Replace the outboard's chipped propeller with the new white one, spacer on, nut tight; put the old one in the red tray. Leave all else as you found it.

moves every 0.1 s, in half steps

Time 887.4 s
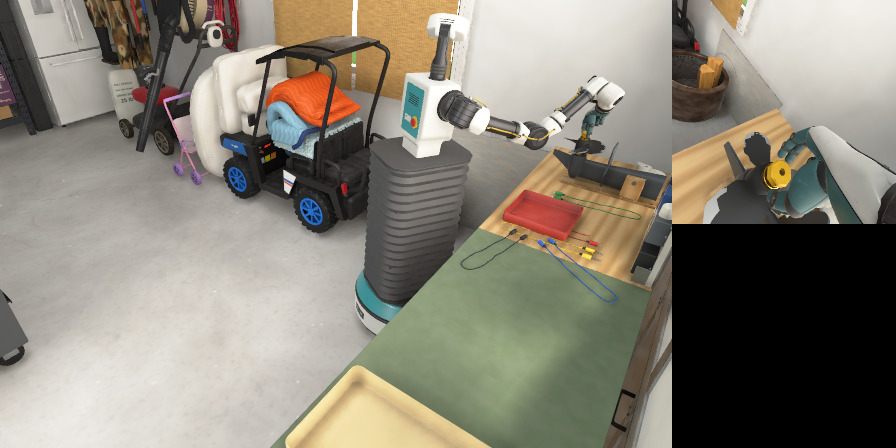C534 R767687702500600500536500593044t515516625i524576625m507576625r490541561l478540555e694677672

R497498503500618500500t500501500r500500504l501498503
R495496504500626500500r500500502l501499503
R495496504500630500500t500501500r500500502
R497496503498630501500r500500502
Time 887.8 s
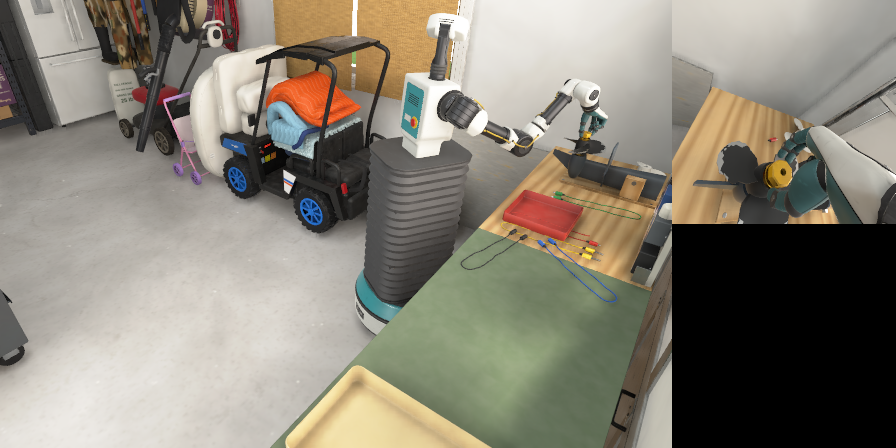C534 R767687702500600501594499535043t515517624i524576625m507576625r490541564l479539558e686689682

R498496501498632501500l500500501
R498496501497630500500r500499501l500500501
R497496503497630500500
R497496503497628500500r500499501
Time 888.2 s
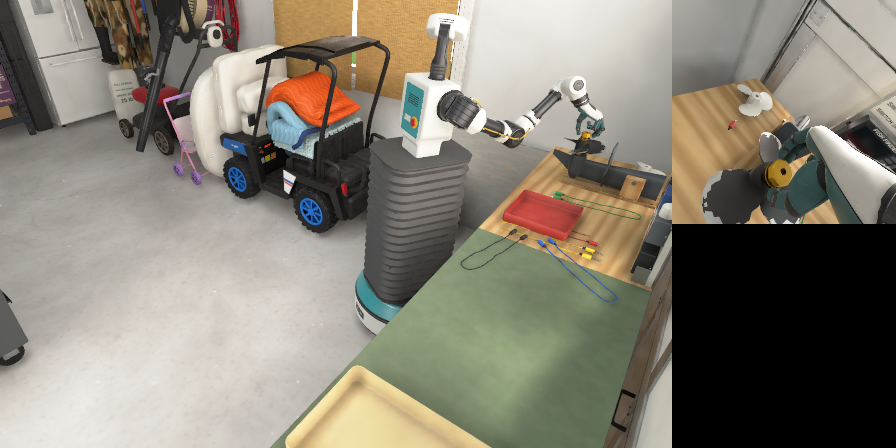C534 R767687702500600501588500452043t515518624i524576625m507576625r490541566l479538559e681685696

R497494503497616500500t500503500i500498500m500498500
R496496501497596500500t501513498i500493499m499494498r500500498l500501499
R496496501498578501500t500505500i500497500m500497500r500500499l500501500
R497496500500570500500t500500501i500498500r500500501l500500501
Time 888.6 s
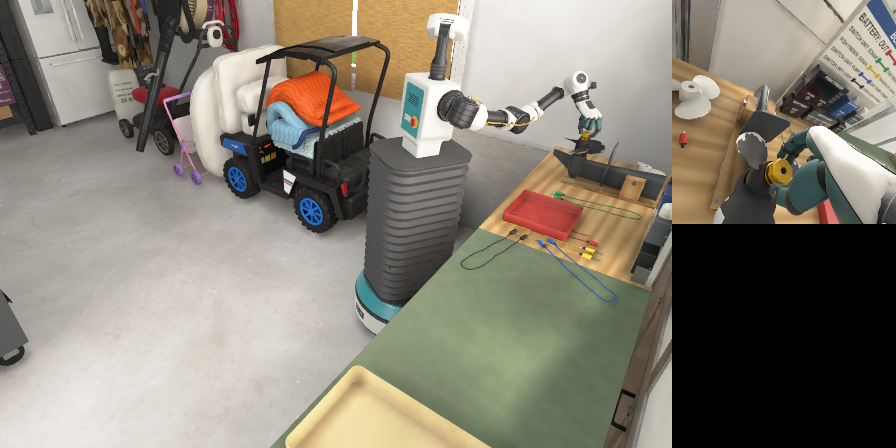C534 R767687703500600500543500410034t515523624i524572625m506573625r490540565l478539559e685671701

R497494500500550500500t501505500i499497500m500498500r500500501
Rt503525493i499488497m499489496r500500498l501500498
R497496503500486500500t505541483i498480494m499481492
R497496500500454500500t505542480i498478493m499480492r500500497
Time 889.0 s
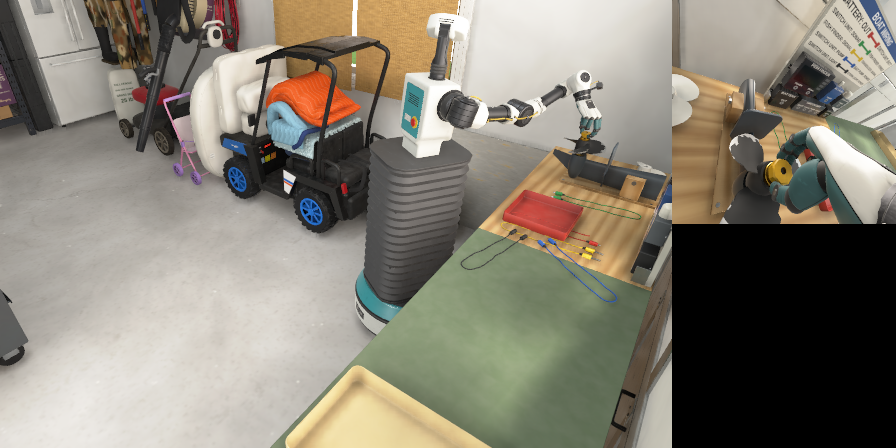C534 R767687703500600499535500406029t515526624i524570625m506570624r490540564l479539557e687664701

R497494500500436500500i497477493m500479492r500500497l501500497
R497494500500424500500t504539482i497478493m500480493
R497496500500406500500t504536485i497480494m500482494r500500497
R497496500502388499500t503531488i498483495m499485495r500500497l500500498
